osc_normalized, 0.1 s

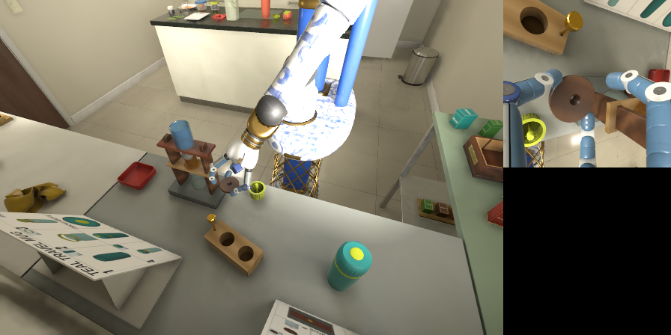R 453 -106 173, 39 -43 -81, -42 -87 26, 59, tips 0 -40 146, 28 16 146, -34 21 146. Base. Camera 799 148 679, -62 -29 -73, -37 93 -5

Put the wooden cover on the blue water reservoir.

[-0.011, -0.039, 0.145, -0.010, 0.009, -0.028, 0.38, 0.000, 0.000, 0.000, 0.000, 0.000, 0.000, 0.000, 0.000, 0.000, 0.000, 0.000, 0.000]
